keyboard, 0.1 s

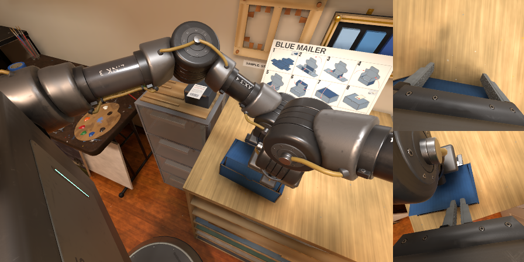R 190 476 251, 22 91 34, 85 0 -53, 10. L 230 570 388, 21 92 32, 85 -1 -53, 110. Base. Camera 584, -2 76 65, 100 3 0

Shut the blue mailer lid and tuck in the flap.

R> a1 f9 L> r1
